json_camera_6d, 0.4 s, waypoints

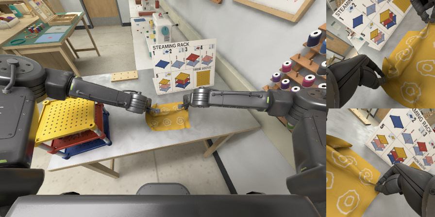R 124 -5 639, 1 62 79, -12 -78 61, 0, tips 13 34 105, 14 44 106, 5 38 53, -8 36 47, -18 35 43. L -77 14 623, 0 62 79, -10 78 -61, 0, tips 13 -32 103, 14 -44 104, 6 -38 53, -9 -36 47, -18 -35 43. Base. Head 0 52. Camera 562, 0 -61 -79
{"right": {"position": [0.124, -0.005, 0.639], "rotation": [-0.992, 0.101, -0.072, -0.124, -0.780, 0.614], "gripper": 0.000, "thumb": [0.013, 0.034, 0.105], "index": [0.014, 0.044, 0.106], "middle": [0.005, 0.038, 0.053], "ring": [-0.008, 0.036, 0.047], "little": [-0.018, 0.035, 0.043]}, "left": {"position": [-0.077, 0.014, 0.623], "rotation": [0.995, 0.078, -0.059, -0.098, 0.783, -0.614], "gripper": 0.000, "thumb": [0.013, -0.032, 0.103], "index": [0.014, -0.044, 0.104], "middle": [0.006, -0.038, 0.053], "ring": [-0.009, -0.036, 0.047], "little": [-0.018, -0.035, 0.043]}, "base": [0.000, 0.000, 0.000], "head": [-0.001, 0.908]}

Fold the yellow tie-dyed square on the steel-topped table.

{"right": {"position": [0.127, -0.010, 0.632], "rotation": [-0.993, 0.089, -0.073, -0.115, -0.786, 0.608], "gripper": 0.000, "thumb": [0.014, 0.047, 0.100], "index": [0.017, 0.029, 0.100], "middle": [0.005, 0.038, 0.053], "ring": [-0.008, 0.036, 0.047], "little": [-0.018, 0.035, 0.043]}, "left": {"position": [-0.079, 0.008, 0.617], "rotation": [0.998, 0.049, -0.036, -0.061, 0.785, -0.617], "gripper": 0.000, "thumb": [0.014, -0.041, 0.101], "index": [0.015, -0.038, 0.101], "middle": [0.006, -0.038, 0.053], "ring": [-0.009, -0.036, 0.047], "little": [-0.018, -0.035, 0.043]}, "base": [0.000, 0.000, 0.001], "head": [0.000, 0.908]}
